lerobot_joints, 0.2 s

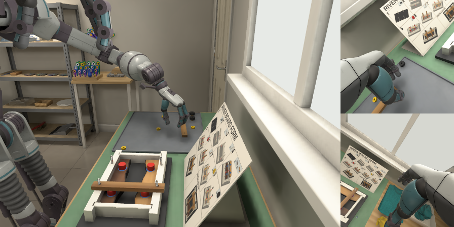R joints 74 94 -43 125 -96 75 -146, 497 -461 533, 0 0 -100, 100 0 0, 119, tips 21 -14 152, 30 130 154, 6 130 155. L joints 55 52 -66 106 41 -53 36, 658 193 103, 1 0 -100, -93 37 -1, 42, tips 21 -27 153, 34 -89 155, 9 -89 154. Torso joints 560. Base. Camera 699 -873 561, -5 93 -36, 100 5 -1
{"right_j1.pos": 73.7, "right_j2.pos": 94.1, "right_j3.pos": -43.1, "right_j4.pos": 125.4, "right_j5.pos": -96.0, "right_j6.pos": 75.4, "right_j7.pos": -146.1, "right_grip.pos": 100, "right_thumb_x.pos": 21.3, "right_thumb_y.pos": -13.6, "right_thumb_z.pos": 151.9, "right_index_x.pos": 29.9, "right_index_y.pos": 129.6, "right_index_z.pos": 153.6, "right_middle_x.pos": 5.7, "right_middle_y.pos": 130.3, "right_middle_z.pos": 154.5, "left_j1.pos": 54.7, "left_j2.pos": 52.3, "left_j3.pos": -66.4, "left_j4.pos": 106.3, "left_j5.pos": 41.0, "left_j6.pos": -52.8, "left_j7.pos": 35.6, "left_grip.pos": 36, "left_thumb_x.pos": 21.3, "left_thumb_y.pos": -26.6, "left_thumb_z.pos": 153.2, "left_index_x.pos": 33.6, "left_index_y.pos": -89.4, "left_index_z.pos": 154.6, "left_middle_x.pos": 9.4, "left_middle_y.pos": -89.4, "left_middle_z.pos": 154.1, "t1.pos": 560.1, "forward.pos": 0.0, "left.pos": 0.0, "turn_left.pos": 0.0}

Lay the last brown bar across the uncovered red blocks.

{"right_j1.pos": 73.6, "right_j2.pos": 94.0, "right_j3.pos": -43.2, "right_j4.pos": 125.4, "right_j5.pos": -96.1, "right_j6.pos": 75.5, "right_j7.pos": -146.1, "right_grip.pos": 100, "right_thumb_x.pos": 21.2, "right_thumb_y.pos": -13.5, "right_thumb_z.pos": 151.9, "right_index_x.pos": 30.0, "right_index_y.pos": 129.5, "right_index_z.pos": 153.6, "right_middle_x.pos": 5.7, "right_middle_y.pos": 130.2, "right_middle_z.pos": 154.5, "left_j1.pos": 53.1, "left_j2.pos": 54.2, "left_j3.pos": -64.8, "left_j4.pos": 104.1, "left_j5.pos": 38.8, "left_j6.pos": -52.9, "left_j7.pos": 40.2, "left_grip.pos": 36, "left_thumb_x.pos": 21.4, "left_thumb_y.pos": -26.5, "left_thumb_z.pos": 153.2, "left_index_x.pos": 33.6, "left_index_y.pos": -89.4, "left_index_z.pos": 153.9, "left_middle_x.pos": 9.4, "left_middle_y.pos": -89.5, "left_middle_z.pos": 154.0, "t1.pos": 560.3, "forward.pos": -0.1, "left.pos": 0.1, "turn_left.pos": 0.0}
